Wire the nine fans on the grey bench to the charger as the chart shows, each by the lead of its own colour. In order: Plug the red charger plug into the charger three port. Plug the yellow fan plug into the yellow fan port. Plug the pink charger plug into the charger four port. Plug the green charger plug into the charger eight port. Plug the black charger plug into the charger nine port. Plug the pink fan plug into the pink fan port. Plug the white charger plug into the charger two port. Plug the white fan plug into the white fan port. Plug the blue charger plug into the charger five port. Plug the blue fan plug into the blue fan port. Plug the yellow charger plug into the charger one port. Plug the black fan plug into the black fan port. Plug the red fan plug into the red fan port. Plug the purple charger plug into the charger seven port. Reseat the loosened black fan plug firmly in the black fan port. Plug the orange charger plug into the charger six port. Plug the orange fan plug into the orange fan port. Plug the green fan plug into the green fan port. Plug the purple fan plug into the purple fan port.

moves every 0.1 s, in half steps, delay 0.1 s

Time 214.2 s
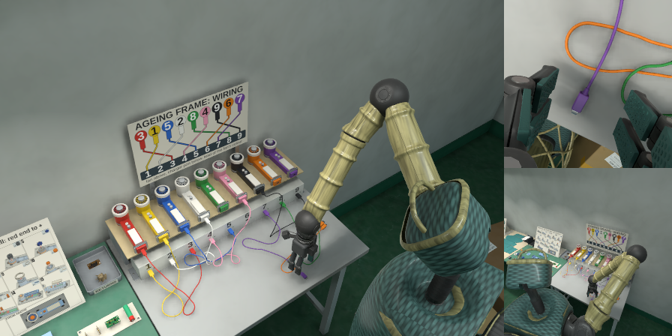C542 R556849499500600500566500575066e610693543

hold
hold
hold
hold
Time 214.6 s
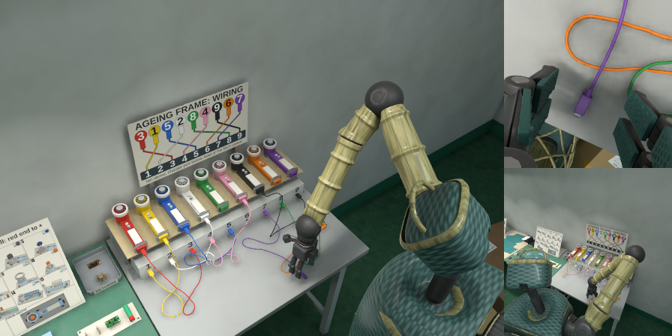C542 R557852499500600500566500575066e608695544

R495492512500498500484
R488486524500492500500
R483480536502474501500
R479476543503458503500
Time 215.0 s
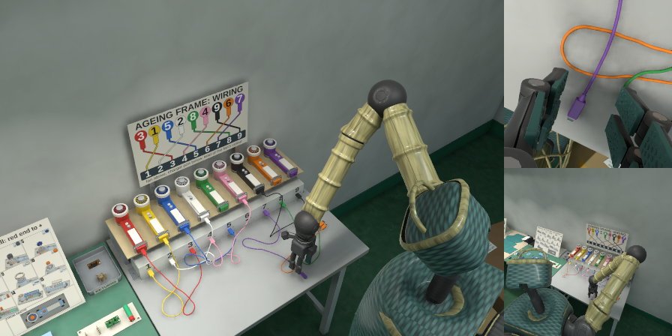C542 R555850502500600500562500578050e610694544

R474472549504442505500
R475472551502432508500
R475472553502428508500
R477472550502428508500
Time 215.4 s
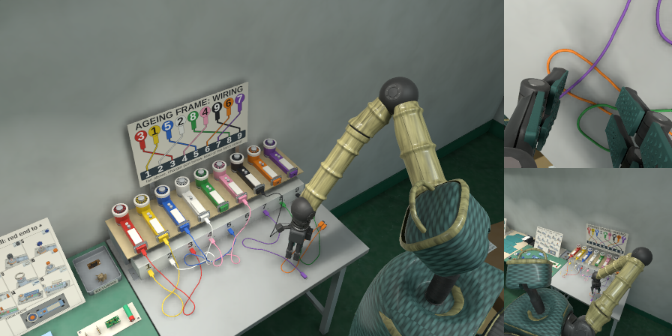C542 R549843515494600500514500599050e622693547

R475472551500428508500
R474474549498430509500
R478474548498432509500
R477476546498432507500
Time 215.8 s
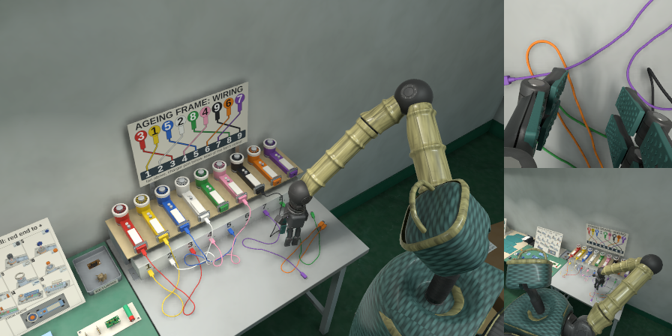C542 R544838524489599496467501595050e633697552

R477476544498432507500
R475474544496432507500e550566532
R476474546495432505500e537566529
R477474550495430504500e519552522
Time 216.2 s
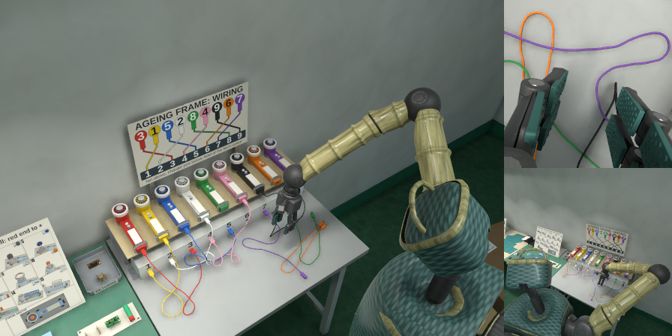C542 R539832534489598487424500566050e645709558

R477474550493428504500e502542516
R474472549493426504500
R475470551492424502500
R475472553492424500500
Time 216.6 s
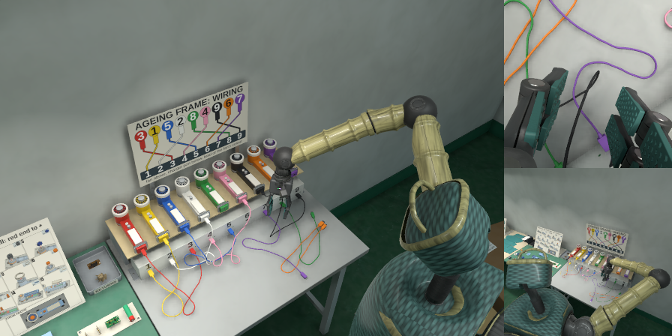C542 R534825546496597476401500516050e647720562

R473472553494424500500
R471472554493426498500
R472472558495434497500
R472478562498458499500
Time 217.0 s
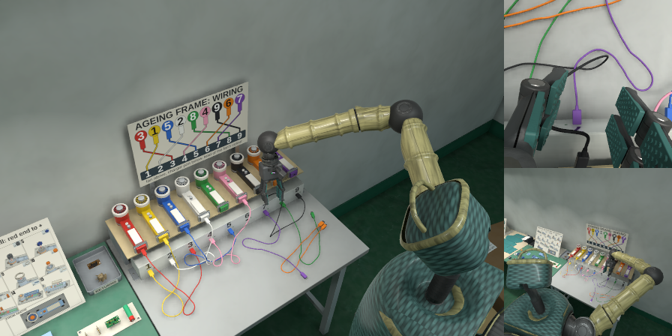C542 R528818560514595472411500455050e633726563

R472486558499482498500
R480502541
R488512522502498499500
R494510508
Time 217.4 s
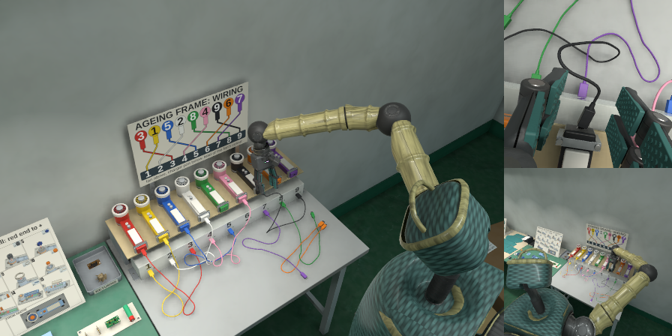C542 R523818569517595473415500448050e627727563

hold
hold
R500498500
R500502500500500500483
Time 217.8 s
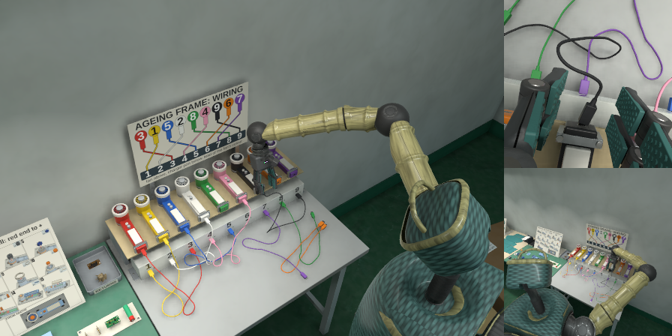C542 R523818570517595473415500448050e626728563

R497508497
R495516495
R495522495
R499524496
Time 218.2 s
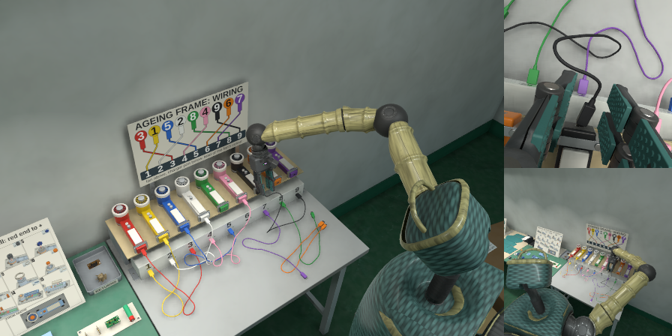C542 R522822569517595473415500447033e624730563

R501522498
R501516498501500502500
R499508498
hold
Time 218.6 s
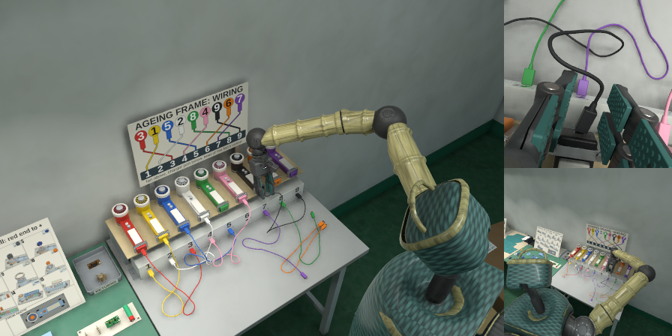C542 R522825569516595473415500448033e624731563

R499498498500500500467
hold
hold
hold
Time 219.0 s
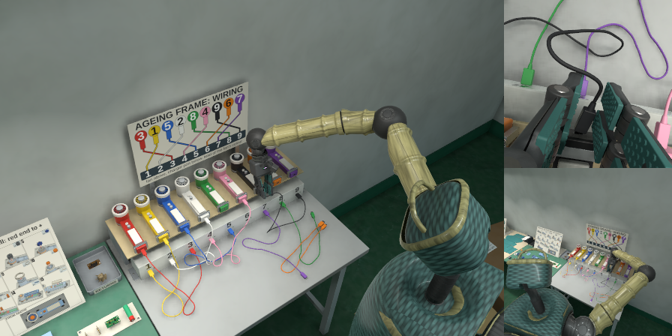C542 R522825569516595473415500447012e625731563

hold
hold
R505498488504498501500
R511498480507498504500
R515500479515496508500
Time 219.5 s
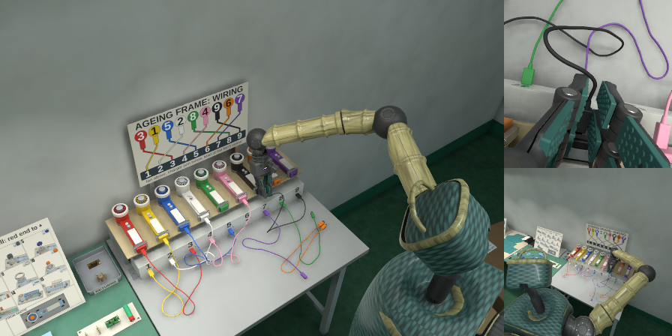C542 R522825569516595475415500447012e625731563

R515504487523494514500
R512508492525494516500
R513510494525494516500e537476498
R510508499520494513500e531480498
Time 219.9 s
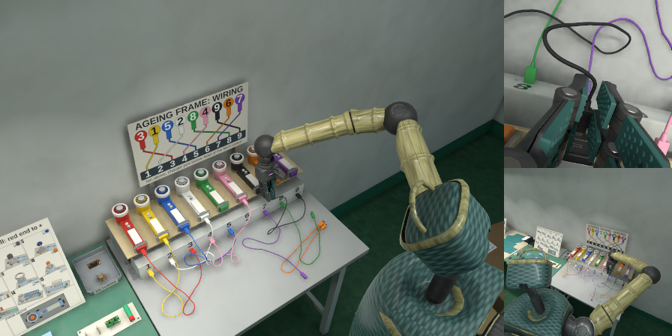C542 R526827565506600492418501443012e635725563

R508506500513496511500e525490499
R504504499508498506500
hold
hold
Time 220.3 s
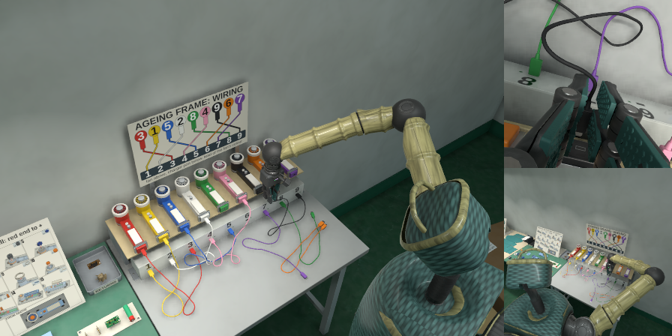C542 R528828565499600502419500441012e638723563

R492500502498500501500
R488500503496500501500
R487500504496498501500
R487500506
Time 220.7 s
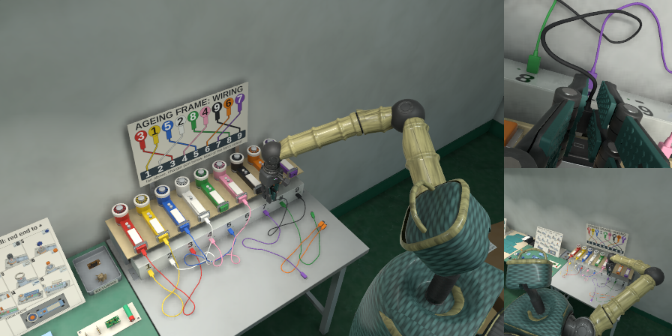C542 R526828566499600500419499442012e638724563

R491498505498500501500
R495498504
R495500505
R493500506
